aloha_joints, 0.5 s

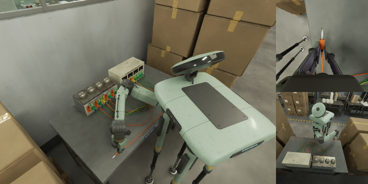R joints -45 104 -80 115 104 -91 47, 113 427 56, -2 5 -100, 91 42 0, 13. Torso joints 581. Base. Camera -331 499 952, 69 -28 -67, -36 -93 3
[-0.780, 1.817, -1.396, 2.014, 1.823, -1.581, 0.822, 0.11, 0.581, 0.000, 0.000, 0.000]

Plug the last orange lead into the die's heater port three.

[-0.647, 1.858, -1.382, 1.914, 1.863, -1.614, 0.958, 0.00, 0.582, 0.000, 0.000, 0.000]
